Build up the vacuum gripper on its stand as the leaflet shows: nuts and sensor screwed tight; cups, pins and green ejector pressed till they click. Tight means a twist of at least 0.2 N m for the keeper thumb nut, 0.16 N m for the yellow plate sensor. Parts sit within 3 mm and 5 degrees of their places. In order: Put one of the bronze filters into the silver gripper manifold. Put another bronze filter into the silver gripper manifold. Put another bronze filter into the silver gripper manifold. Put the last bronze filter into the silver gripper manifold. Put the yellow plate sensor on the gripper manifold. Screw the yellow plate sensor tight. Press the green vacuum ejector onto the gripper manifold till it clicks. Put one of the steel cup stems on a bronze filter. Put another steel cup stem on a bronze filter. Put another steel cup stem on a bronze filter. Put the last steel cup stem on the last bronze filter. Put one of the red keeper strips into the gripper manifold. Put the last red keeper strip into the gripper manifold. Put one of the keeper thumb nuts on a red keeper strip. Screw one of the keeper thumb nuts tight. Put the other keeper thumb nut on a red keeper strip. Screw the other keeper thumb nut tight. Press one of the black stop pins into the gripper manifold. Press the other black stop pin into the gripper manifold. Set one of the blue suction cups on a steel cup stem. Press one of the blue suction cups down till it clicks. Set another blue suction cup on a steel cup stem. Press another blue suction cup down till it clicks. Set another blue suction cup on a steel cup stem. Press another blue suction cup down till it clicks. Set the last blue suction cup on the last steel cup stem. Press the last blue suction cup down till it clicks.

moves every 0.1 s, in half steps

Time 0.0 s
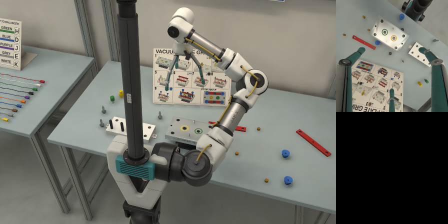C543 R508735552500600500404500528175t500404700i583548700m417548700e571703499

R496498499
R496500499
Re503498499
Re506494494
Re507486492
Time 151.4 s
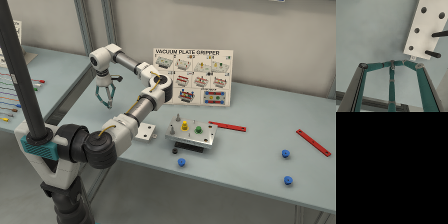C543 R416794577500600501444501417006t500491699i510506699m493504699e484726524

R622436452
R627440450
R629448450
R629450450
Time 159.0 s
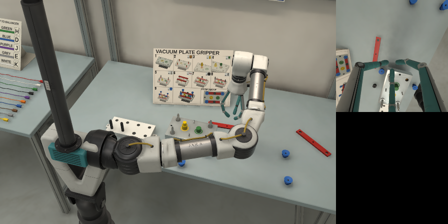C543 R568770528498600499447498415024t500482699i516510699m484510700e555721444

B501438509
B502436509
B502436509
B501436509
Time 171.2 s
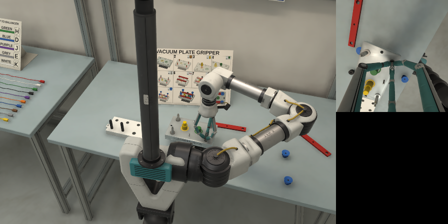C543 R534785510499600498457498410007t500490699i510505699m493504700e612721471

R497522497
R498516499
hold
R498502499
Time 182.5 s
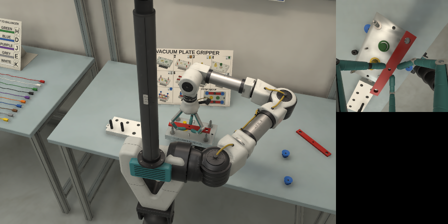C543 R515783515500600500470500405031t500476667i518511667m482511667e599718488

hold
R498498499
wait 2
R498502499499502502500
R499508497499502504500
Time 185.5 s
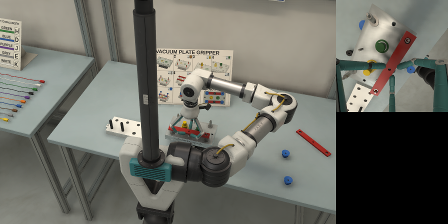C543 R514791514497600499469498405031t500476667i518511667m482511667e600723488

R499536497
R498526499
hold
hold
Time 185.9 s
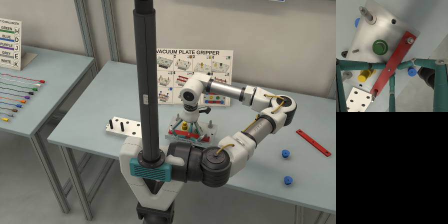C543 R514795514497600499469498405031t500476667i518511667m482511667e600726487

hold
hold
Rt500504499i500498500m500497499
Rt500501500i500499500m500499500
Rt500499500i501500500m499500500
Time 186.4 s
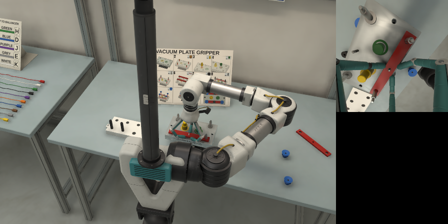C543 R514796514497600499469498405031t500475667i518511667m482511667e600726487

Rt500499500i501501500m499501500
R499500497t500498500i502501500m498501500
Rt500498500i503501500m497501500
Rt500495503i506503500m494503500
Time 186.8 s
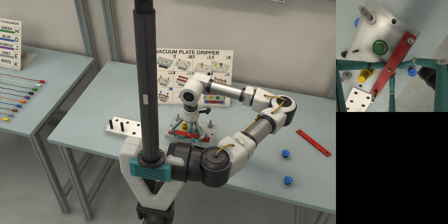C543 R514796514497600499469498405036t500473667i520512667m480512668e600726487

R496498499t500497500
R496498499t500500499m496502500
hold
R498494499i501500500
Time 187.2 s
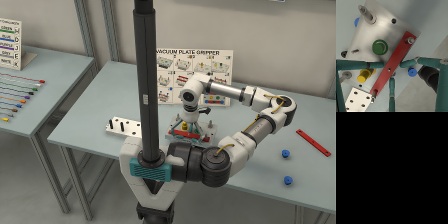C543 R514796514497600499469498405045t500471667i525515667m475515668e600726487

R501472498
R509448499
R539426502501498498500
R573420502501494498500
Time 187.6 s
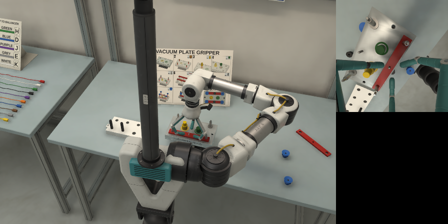C543 R517789515497600499470498405045t500471667i525514667m475515668e601723486

R609432507501492498500
R630450507500490500500e573486393
R642468507500490500500
R646482508501490498500
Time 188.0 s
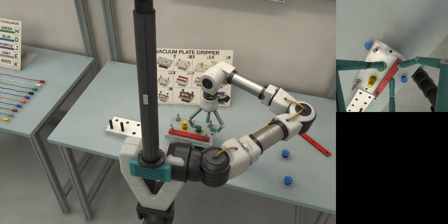C543 R537781516497600499474499403045t500471667i525514667m475515668e612720472

R649492507501490498500
R649500507501490498500
R651506507501490498500
R649510507501490498500
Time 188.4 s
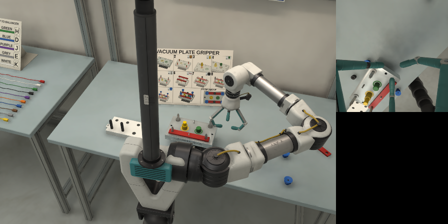C543 R558781518497600500479499402045t500471667i525514667m475515668e620723455

R649512507501490496500
R649516507501490496500e522508417
R648518509501490496500e516504428
R648520509501490498500
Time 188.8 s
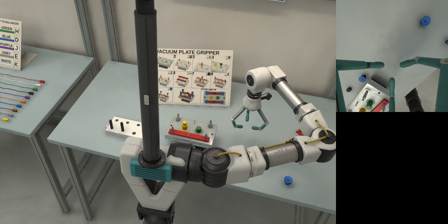C543 R581784519498600500484499401045t500471667i525514667m475515668e624724442

R648522509501490498500
R649524507501492498500
R647526506501490496500
R647528506501490496500
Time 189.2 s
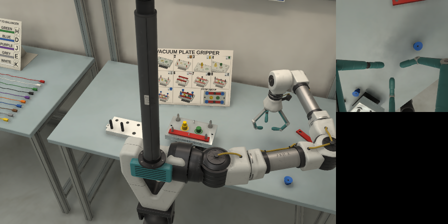C543 R607788521498600500490499400045t500471667i525514667m475515668e625725435

R644530508501490496500
R646532508501490498500
R646534508501490496500
R644536508501490496500
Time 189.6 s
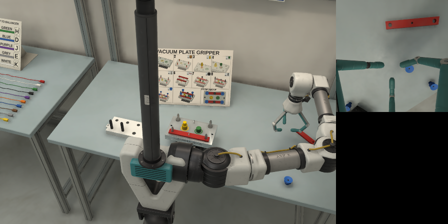C543 R630793523498600499496499400045t500471667i525514667m475515668e625727434

R642540507501492496500e497504524
R642542507501492496500
R641546506503492497500
R632550506503490497500
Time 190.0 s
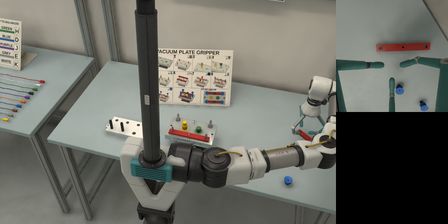C543 R652801524499600500500500400045t500471667i525514667m475515668e625728438

R606554504
R575552502501494496500
R539540502
R519522500
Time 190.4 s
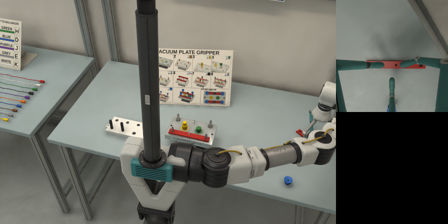C543 R665809525499600500503500400045t500471667i525514667m475515668e623730445

R504508499
hold
hold
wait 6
R504498489
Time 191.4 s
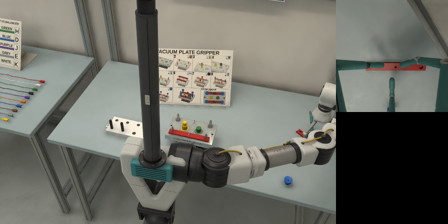C543 R665810525500600500504500400045t500471667i525514667m475515668e623731445

R510504482
R510518482499500502500
R504532487
R500542494
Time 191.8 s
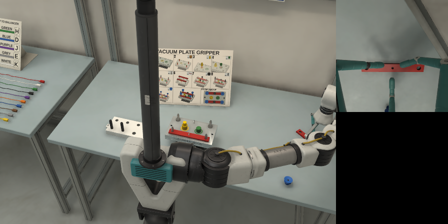C543 R667812523500600500503500400045t500471667i525514667m475515668e623732444

R497544497
R497532497
hold
hold
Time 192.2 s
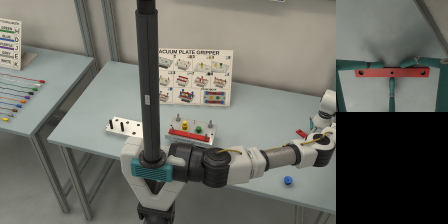C543 R667818523499600500504500400045t500471667i525514667m475515668e623734445

Rt500503500i498499500m503499500
Rt500505500i496498500m504497500
Ri496498500m504497500
Rt500504500i496498500m504497500
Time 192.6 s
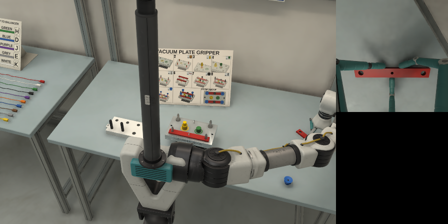C543 R667818523499600500504500400037t500476667i522513667m478513668e623734445

Rt500504501i496498501m501500500
Rt500504500i496498500
Rt500505500i501500500m500500499
Rt500501499i498499498m504498498
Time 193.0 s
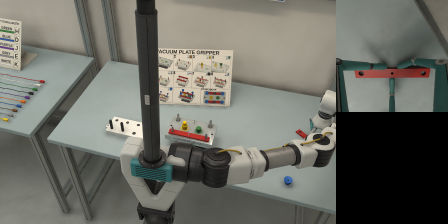C543 R667818523499600500504500400032t500480667i519511668m478513668e623734445

Rt500502498i495497497m507496496
Rm507495497
Ri496499499
Rm506496498
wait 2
R496486499
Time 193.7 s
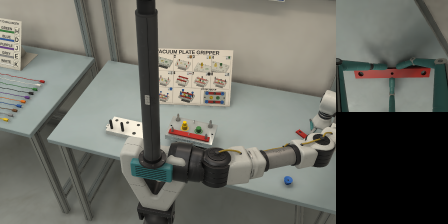C543 R667818523499600500504500400030t500480666i517508666m479512667e623734445

R494474500
R479456502501498498500i496502499
R457440503501494498500
R425428506500490500500
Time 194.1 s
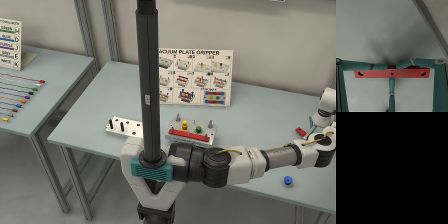C543 R665814523500600500505500400030t500480666i517509666m478512668e623732443

R396426509500486500500i497499499
R374430513500482500500
R362438513500482500500
R355444513499480502500e502484488
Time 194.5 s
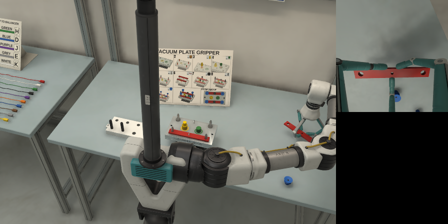C543 R648804525501600500513500401029t500480666i517508666m479512668e625729438

R353448513499480502500
R353452513497480501500
R351456514497480501500
R351458514499480502500
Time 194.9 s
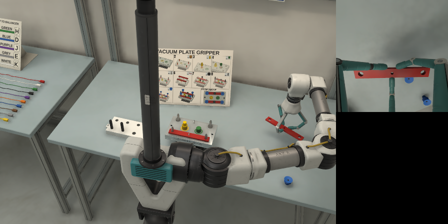C543 R626796528501600500523500403029t500480666i517508666m479512668e625727438

R350460516499480502500
R351462514499480502500
R350464516499480502500e489490547
R350466516499480502500
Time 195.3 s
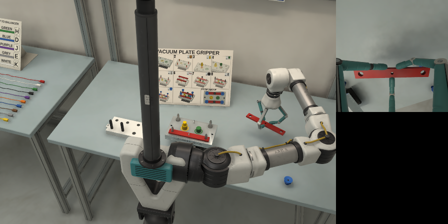C543 R603791530500600500534500406029t500480666i517508666m479512668e623726444

R350466516499480502500
R349468513500478500500
R349470513500478500500
R349470513500478500500
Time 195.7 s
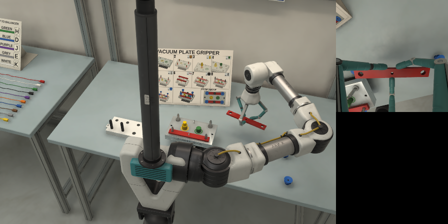C543 R580786533500600500544500410029t500480666i517508666m479512668e620724454

R348470515499480502500e466486582
R348472515499480502500
R348474515499480502500
R348478515500480500500t500503499i496501498
